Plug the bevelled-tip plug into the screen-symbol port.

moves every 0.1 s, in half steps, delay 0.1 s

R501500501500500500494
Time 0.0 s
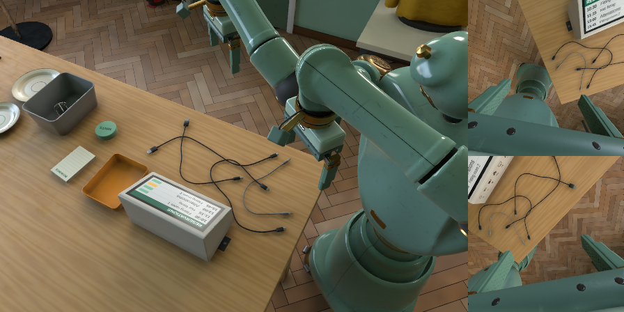C553 R492649438500600501456499590110e530628385 L531648353501600499456501590110e582609304

R501510501496494501500 L503498497
R503526500490482501490 L506498492
R504544496484468504500 L511498485
R506560489479456506488 L515500475
R511574476474444507500 L520500465
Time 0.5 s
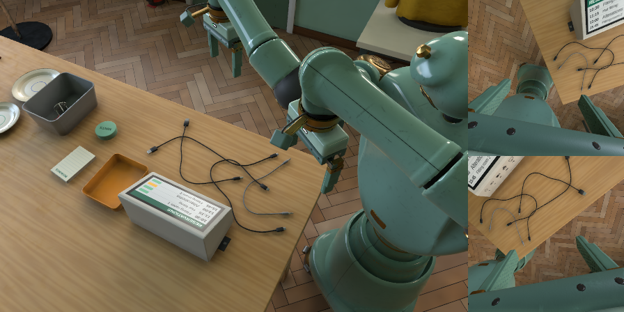C553 R492659437499599489437508578082e529629385 L533648350501600499456501590110e584609301

R516580464473436509489 L521498458
R520580454476432509500 L522498456
R523578449476432509489 L525498453
R525578444474432510500 L525500453
R529578443474430510488 L523500454
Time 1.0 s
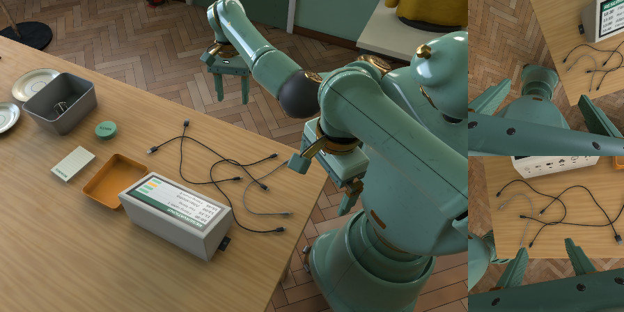C553 R497681424505594465403514522060e532630381 L539648338501600500456501590110e591609289

R531576442476430509500 L520498460
R533574442477432508488 L520498465
R536576439477432508500e509496495 L515500472
R539576436479430506492e510488499 L509500481
R538564443483436505500e513482499 L506498492
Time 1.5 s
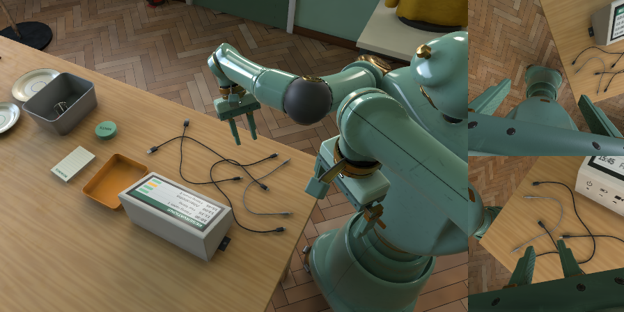C553 R506703407527585455411505455028e534630379 L543648329501600500457501590110e596610282

R532550452490444504496e514480501 L503498497
R526536463496456504500e513482502
R521526473499468501500e508490500
R512516483500480500500e506492500
Re503496500 L501500501
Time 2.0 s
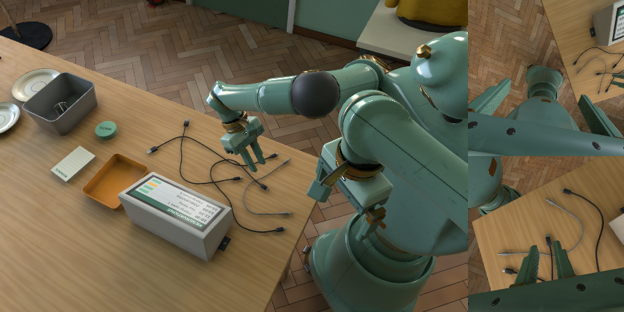C553 R512713398541584464434500425024e537626379 L543648328501600500456501590110e596610282

hold
R501498501
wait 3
R501498501 L501498501
hold
hold
R503502500
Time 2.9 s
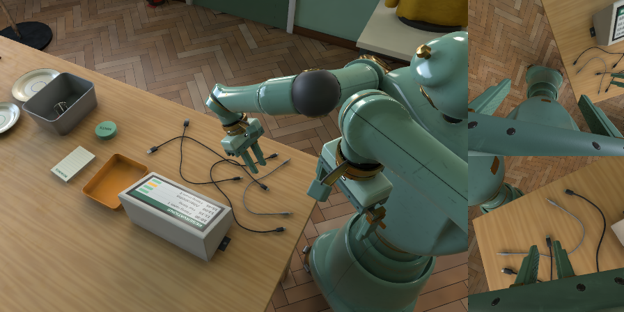C553 R513713398541584464434500424024e537626379 L544648329501600500456501590110e596610282

R506514497
R509530495
R509544492e489518497
R510548490e487520498
R512540492e492522494
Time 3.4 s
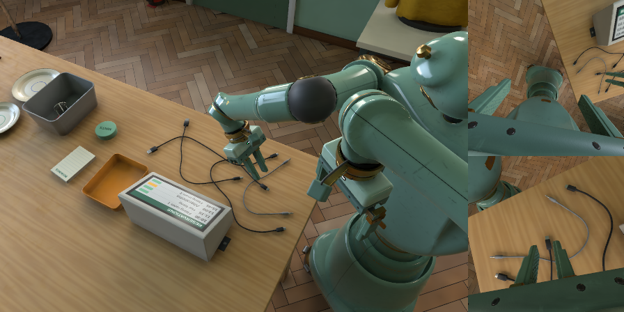C553 R514721396541584464434500425024e535631378 L543648329501600500456501590110e596609282

R510530493e495518494
R504516496 L503498500
hold
hold
hold
R501508501
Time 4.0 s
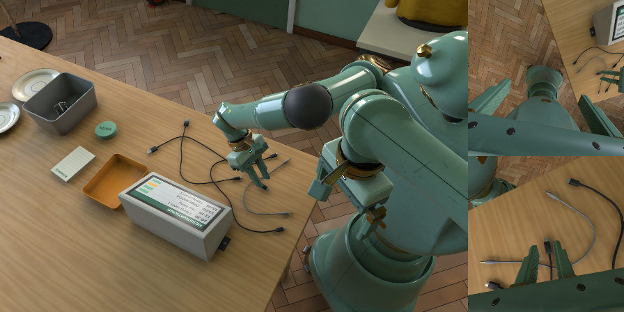C553 R515726395541584464434500424024e534633377 L544648329501600500456501590110e596609282

R501518501
R500520500
R501516499
R503510500
R501506501
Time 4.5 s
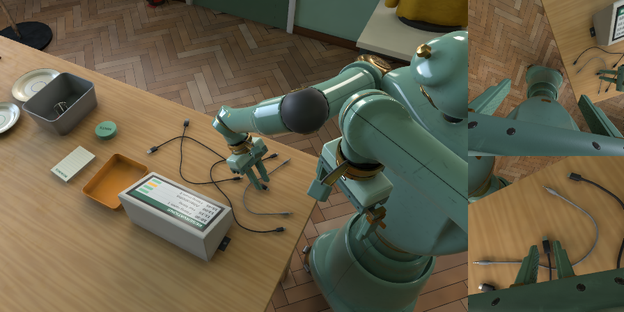C553 R515730395541584464435500424024e532636377 L544648329501600500456501590110e596609282

R500504500
hold
hold
R500502500500500500476
hold
hold
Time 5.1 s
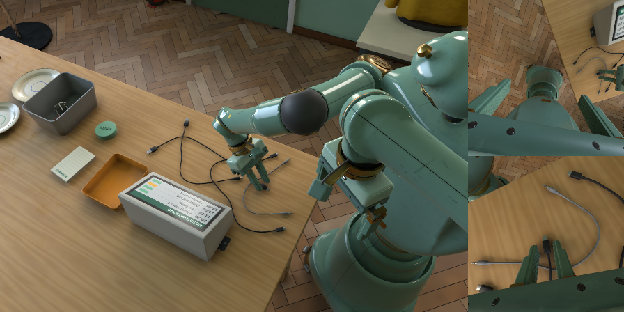C553 R515730395541584464435500424010e532637377 L544648328501600500456501590110e596609282

hold
hold
hold
R497486500500504500500
R490470498500510500500
R479454495500522500500
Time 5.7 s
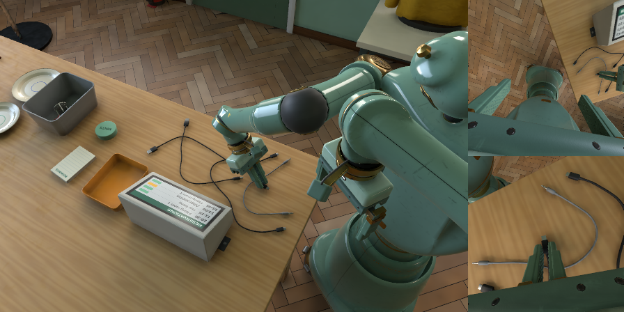C553 R514726395539584462430500428010e533635377 L544648328501600500456501590110e596609282

R466448493500534500500
R451462491500546500500
R440480491500556500500
R434494490500562500500
R434498490499562501500e495518494
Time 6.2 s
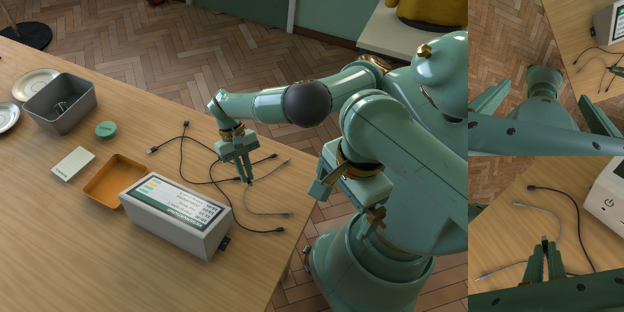C553 R499719392517584449405501469010e533633378 L544648329501600500456501590110e596609282

R434498490499562501500e496510498
R432500494500564500500e499504499
R434500496501562501500e504500496
R434500496501560501500e506494497
R442500496501554501500e507490499
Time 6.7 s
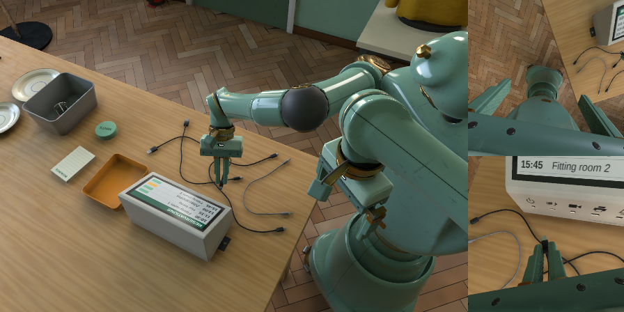C553 R481719391487584447403501526010e533635378 L544648328501600500456501590110e596609282

R453498497500546503500e506492500
R466498499499534501500e506490500
R477498499500524500500e504496499
R487500501e503500497
R497498500501504501500e503496500
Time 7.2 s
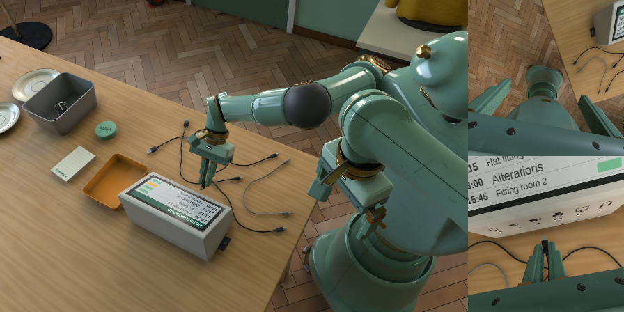C553 R474719390475584452412500547010e534633378 L544648329501600500456501590110e596610282

R500498500e500496503
hold
hold
R490502504
R477502510
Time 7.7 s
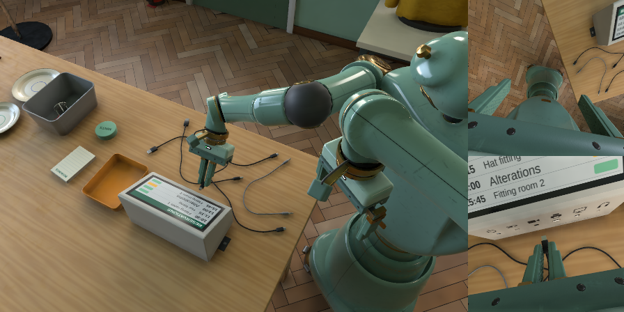C553 R473720391474584452412500548010e533633378 L544648328501600500456501590110e596609282

R468502516
R465504518
R462504518
R461502517
R466502513
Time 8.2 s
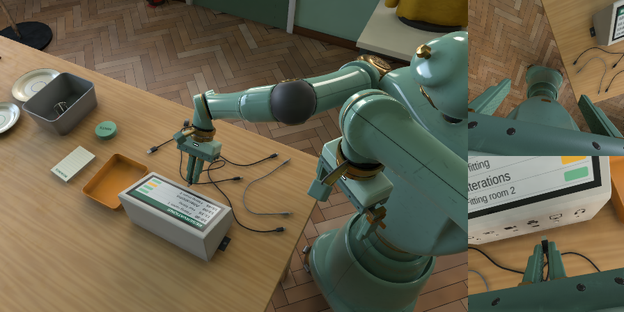C553 R463721395474584452412500547010e526636384 L544648329501600500456501590110e597609282

R471502507
R482502498
R490500493
R496498493
hold
